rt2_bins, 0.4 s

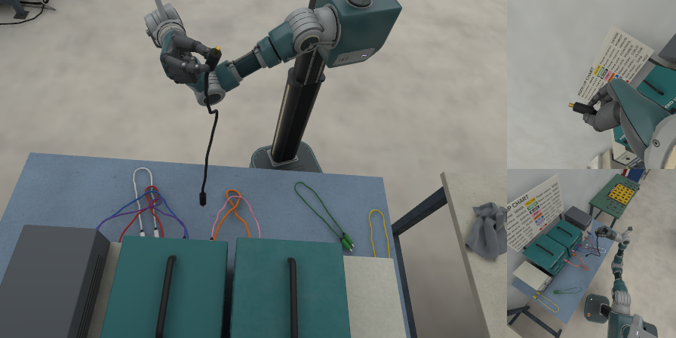R 315 -517 652, 71 67 24, 69 -73 0, 6, tips 15 32 124, 15 62 125, 6 45 62, -10 43 56, -22 42 51. Base. Camera 788 -620 1108, -44 22 -87, 31 95 8

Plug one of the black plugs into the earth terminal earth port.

0 127 129 127 128 128 128 255 128 128 128 128 128 128 128 128 128 128 128 128 128 128 128 128 128 128
